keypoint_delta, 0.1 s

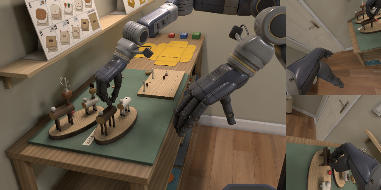R -123 433 821, -6 100 -5, -79 -8 -61, 1, tips 15 38 124, 23 56 126, 6 51 125, -10 42 57, -22 41 53. L 123 332 512, 0 100 0, 99 0 12, 96, tips 15 12 123, 21 -106 124, 4 -106 125, -13 -107 122, -28 -104 102. Base. Camera 565, -2 45 89, 100 3 0

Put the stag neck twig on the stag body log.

R500502500496499497503500503t502506499i499494498m500501500r500500500l500500500 L500500500500500500500500500 B500500500
